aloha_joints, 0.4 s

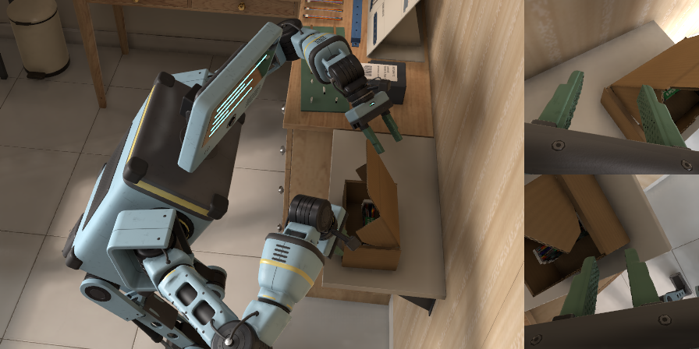R joints 130 52 -71 121 -85 85 94, 476 -164 138, 38 32 -87, -29 -85 -43, 28. L joints 136 49 -81 108 -92 58 22, 580 125 197, 58 -53 -61, -69 -72 -3, 55. Torso joints 373. Base. Camera 394 -1141 1417, -7 67 -74, 99 11 1
[2.377, 0.847, -1.415, 1.886, -1.597, 1.009, 0.377, 0.50, 2.274, 0.908, -1.240, 2.111, -1.483, 1.477, 1.634, 0.25, 0.373, 0.000, 0.000, 0.000]

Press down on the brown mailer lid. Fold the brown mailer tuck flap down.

[2.136, 0.602, -1.287, 1.390, -1.201, 0.949, -0.403, 0.54, 2.152, 1.030, -1.113, 1.867, -1.121, 1.328, 1.464, 0.37, 0.373, 0.000, 0.000, 0.000]
